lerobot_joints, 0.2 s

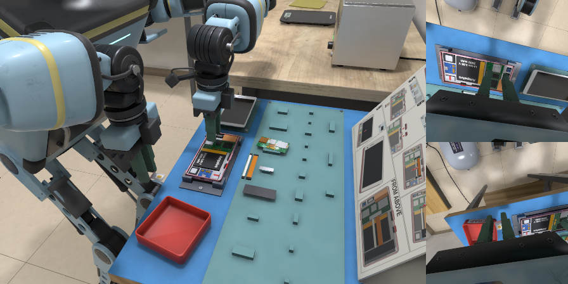R joints 147 43 -110 137 96 -75 83, 368 -156 68, 9 2 -100, -15 99 0, 18. L joints 130 21 -97 114 95 -83 100, 413 38 44, 0 -1 -100, -13 99 -1, 22. Torso joints 335. Base. Camera 689 -484 468, -37 70 -61, 89 45 -4
{"right_j1.pos": 147.1, "right_j2.pos": 42.8, "right_j3.pos": -109.6, "right_j4.pos": 137.2, "right_j5.pos": 96.0, "right_j6.pos": -74.6, "right_j7.pos": 82.6, "right_grip.pos": 16, "left_j1.pos": 129.8, "left_j2.pos": 21.4, "left_j3.pos": -96.8, "left_j4.pos": 114.1, "left_j5.pos": 95.4, "left_j6.pos": -83.1, "left_j7.pos": 99.6, "left_grip.pos": 20, "t1.pos": 335.1, "forward.pos": 0.0, "left.pos": 0.0, "turn_left.pos": 0.0}

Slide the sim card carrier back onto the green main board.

{"right_j1.pos": 146.9, "right_j2.pos": 40.8, "right_j3.pos": -109.0, "right_j4.pos": 136.9, "right_j5.pos": 96.2, "right_j6.pos": -74.4, "right_j7.pos": 84.3, "right_grip.pos": 11, "left_j1.pos": 129.8, "left_j2.pos": 23.5, "left_j3.pos": -96.8, "left_j4.pos": 108.6, "left_j5.pos": 95.9, "left_j6.pos": -83.9, "left_j7.pos": 90.3, "left_grip.pos": 45, "t1.pos": 333.3, "forward.pos": 0.0, "left.pos": 0.0, "turn_left.pos": 0.0}
